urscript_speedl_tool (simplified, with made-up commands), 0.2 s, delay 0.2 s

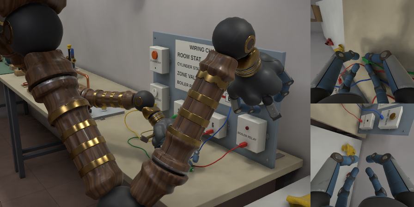R 279 286 894, 45 66 60, 85 -53 -6, 38, tips 0 -29 179, 29 0 179, 0 28 179, -29 0 179. L 111 602 1192, 56 65 -51, -82 54 -21, 31, tips 0 25 179, 25 0 179, 0 -26 179, -26 0 179. Base. Camera 632, 0 30 95, 100 1 0

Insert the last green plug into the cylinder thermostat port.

right: speedl(in_tool([0.000, 0.000, 0.000, 0.00, 0.00, 0.00]), a=5)
right: rq_move(206)
right: set_thumb([0.000, 0.000, 0.000])
right: set_index([0.000, 0.000, 0.000])
right: set_middle([0.000, 0.000, 0.000])
right: set_ring([0.000, 0.000, 0.000])
left: speedl(in_tool([-0.006, 0.007, 0.000, 0.00, 0.00, 0.00]), a=5)
left: rq_move(231)
left: set_thumb([0.000, -0.005, 0.000])
left: set_index([-0.008, 0.000, -0.005])
left: set_middle([0.000, 0.008, -0.005])
left: set_ring([0.008, 0.002, -0.004])
set_base([0.000, 0.000, 0.00])
